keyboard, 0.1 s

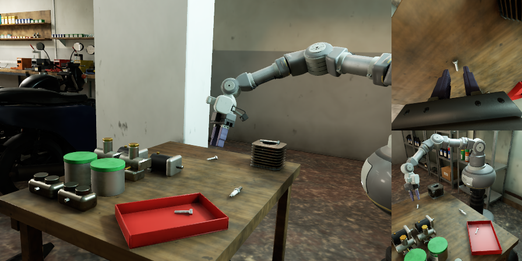R 93 294 1211, -22 93 -29, 51 -14 -85, 31. Camera 356, 1 20 98, 100 -4 0

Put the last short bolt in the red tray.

> f1 k1
